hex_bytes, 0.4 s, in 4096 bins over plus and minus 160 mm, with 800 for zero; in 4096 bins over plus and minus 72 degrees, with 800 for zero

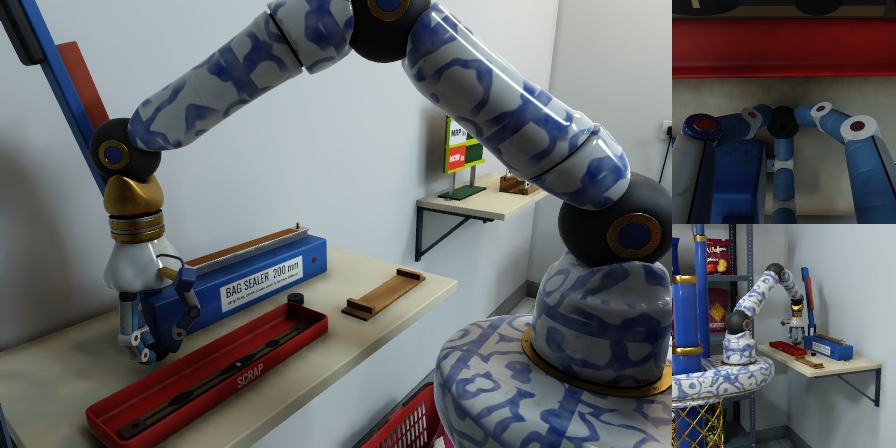R -238 312 504, 1 100 -1, -93 0 -37, 21, tips 0 -19 146, 15 9 146, -16 9 146. Base. Camera 1194, 0 29 96, 100 1 0

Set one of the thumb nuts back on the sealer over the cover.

8137FF7AB8008007EBF51800800800800800800800800800800800800
